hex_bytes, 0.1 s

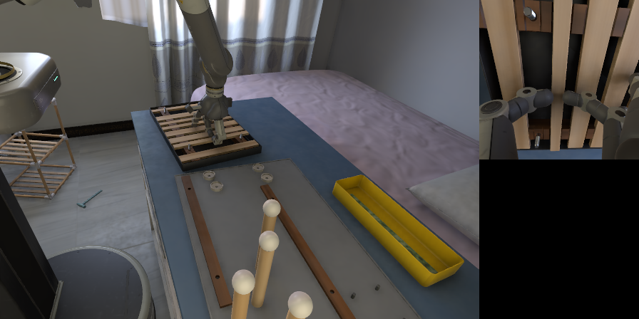R -61 550 909, -3 100 4, -46 -5 89, 12, tips 0 -21 158, 30 111 168, 0 15 160, -30 110 168. Base. Camera 1366, 4 57 82, 100 -7 0

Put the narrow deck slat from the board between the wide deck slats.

7FF7FF819800800800FFF800800800800800800800800800800800800800800800
